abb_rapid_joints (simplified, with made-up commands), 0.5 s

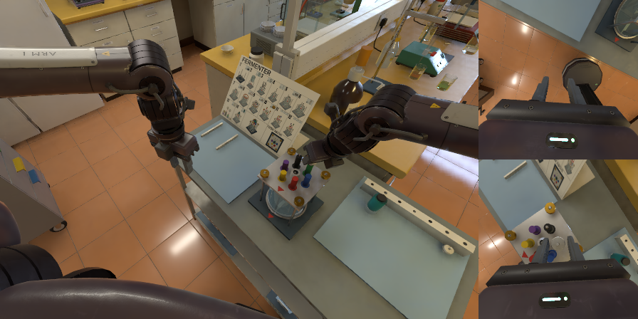R joints 101 31 -111 96 -53 -6 124, 577 -62 251, 36 22 -91, 52 -85 0, 36. L joints 120 59 -125 115 -76 10 -48, 430 279 271, 0 0 -100, -19 -98 0, 37. Torso joints 823. Base. Camera 130 24 748, 60 18 -78, 29 -96 0
T_ROB_R: MoveAbsJ [100.9,31.0,-110.8,96.4,-53.2,-6.3,123.7], v10, fine, tool0;
T_ROB_R: g_MoveTo 36.4;
T_ROB_L: MoveAbsJ [120.3,58.8,-124.7,115.3,-75.9,10.1,-47.6], v10, fine, tool0;
T_ROB_L: g_MoveTo 37.5;
Set_torso [823.2];
Set_base [0.0,0.0,0.0];

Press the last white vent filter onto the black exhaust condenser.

T_ROB_R: MoveAbsJ [105.5,37.1,-107.9,101.3,-58.7,-5.2,126.8], v150, fine, tool0;
T_ROB_L: MoveAbsJ [120.1,58.7,-124.7,115.3,-75.6,9.9,-47.5], v10, fine, tool0;
Set_torso [824.9];
Set_base [0.0,-0.1,0.0];
